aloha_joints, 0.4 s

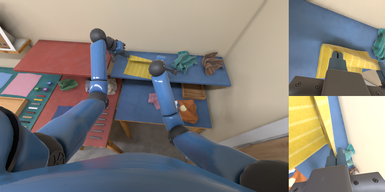R joints -27 24 101 -29 -78 -60, 673 -38 1212, 80 -14 -59, 58 -10 81, 6. L joints 8 40 82 32 -99 4, 712 185 1215, 38 -48 -79, -10 -87 48, 2. Torso joints 843. Base. Camera 98 7 1754, 51 6 -86, 11 -99 0
[0.139, 0.704, 1.424, 0.562, -1.722, 0.072, 0.02, -0.466, 0.422, 1.759, -0.512, -1.369, -1.054, 0.07, 0.843, 0.000, 0.000, 0.000]

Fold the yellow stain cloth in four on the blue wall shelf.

[0.145, 0.655, 1.451, 0.548, -1.812, 0.019, 0.00, -0.534, 0.321, 1.789, -0.629, -1.337, -0.917, 0.05, 0.843, 0.000, 0.000, 0.000]
